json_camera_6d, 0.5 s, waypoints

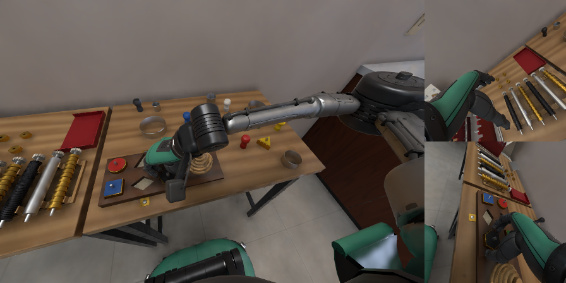R -121 89 384, -6 63 78, -97 -23 11, 52, tips 15 13 124, 24 80 125, 6 80 126, -10 42 59, -21 39 54. L -551 3 174, -5 63 78, 26 76 -60, 96, tips 15 12 123, 21 -106 124, 4 -106 125, -13 -107 122, -28 -104 102. Base. Camera 396, 6 -63 -77
{"right": {"position": [-0.121, 0.089, 0.384], "rotation": [-0.248, 0.743, -0.621, -0.967, -0.227, 0.115], "gripper": 0.052, "thumb": [0.015, 0.013, 0.124], "index": [0.024, 0.080, 0.125], "middle": [0.006, 0.080, 0.126], "ring": [-0.010, 0.042, 0.059], "little": [-0.021, 0.039, 0.054]}, "left": {"position": [-0.551, 0.003, 0.174], "rotation": [0.963, -0.172, 0.207, 0.264, 0.758, -0.597], "gripper": 0.096, "thumb": [0.015, 0.012, 0.123], "index": [0.021, -0.106, 0.124], "middle": [0.004, -0.106, 0.125], "ring": [-0.013, -0.107, 0.122], "little": [-0.028, -0.104, 0.102]}, "base": [0.000, 0.000, 0.000]}

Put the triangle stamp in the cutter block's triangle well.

{"right": {"position": [-0.072, 0.044, 0.364], "rotation": [-0.248, 0.743, -0.621, -0.967, -0.227, 0.115], "gripper": 0.053, "thumb": [0.015, 0.013, 0.124], "index": [0.024, 0.081, 0.125], "middle": [0.006, 0.081, 0.126], "ring": [-0.010, 0.040, 0.066], "little": [-0.021, 0.039, 0.058]}, "left": {"position": [-0.551, 0.003, 0.174], "rotation": [0.963, -0.172, 0.207, 0.264, 0.758, -0.597], "gripper": 0.096, "thumb": [0.015, 0.012, 0.123], "index": [0.021, -0.106, 0.124], "middle": [0.004, -0.106, 0.125], "ring": [-0.013, -0.107, 0.122], "little": [-0.028, -0.104, 0.102]}, "base": [0.000, 0.000, 0.000]}
